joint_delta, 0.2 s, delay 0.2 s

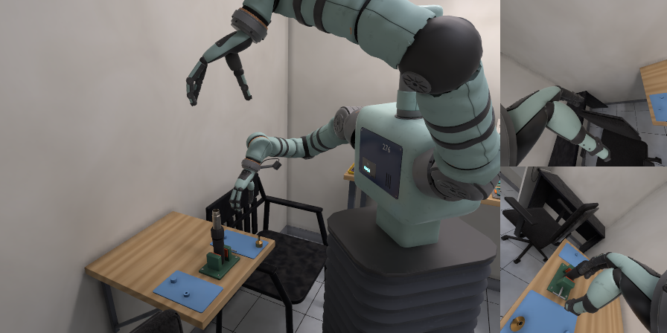R joints 9 59 -7 128 -142 84 159, 382 -269 192, 1 0 -100, 80 60 1, 50, tips 12 8 105, 20 71 105, 5 71 105. L joints 134 57 -85 84 134 -106 90, 477 101 613, 0 0 -100, -100 0 0, 81, tips 13 10 103, 18 -89 104, 3 -90 105. Torso joints 327. Base. Camera 546 729 722, -17 -91 -36, -98 20 -3

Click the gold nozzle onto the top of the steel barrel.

R332456517487493382423501t500500500i500501500m500500500 L499499500498499500499500 B500500500
